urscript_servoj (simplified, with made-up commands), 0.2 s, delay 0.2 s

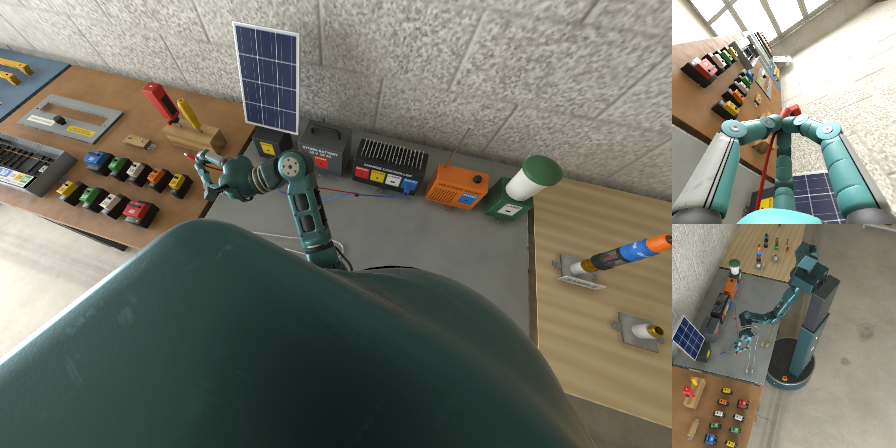R joints -59 20 107 68 -96 15, 159 534 254, -24 97 -5, 83 23 50, 1, tips 0 -11 151, 5 3 150, -9 5 151. Torso joints 646. Base. Head 41 64. Camera 77 41 720, 33 29 -90, 66 -75 0
servoj([-1.0353, 0.3485, 1.8634, 1.1887, -1.6725, 0.2604])
rq_move(253)
set_thumb([0.000, -0.011, 0.151])
set_index([0.005, 0.003, 0.150])
set_middle([-0.009, 0.005, 0.151])
set_torso([0.646])
set_base([0.000, 0.000, 0.0000])
set_head([0.7227, 1.1204])

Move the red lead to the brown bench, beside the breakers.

servoj([-1.0547, 0.3799, 1.8302, 1.1936, -1.6796, 0.2565])
rq_move(255)
set_thumb([0.000, -0.005, 0.149])
set_index([0.002, 0.001, 0.148])
set_middle([-0.001, 0.001, 0.147])
set_base([0.000, 0.000, 0.0001])
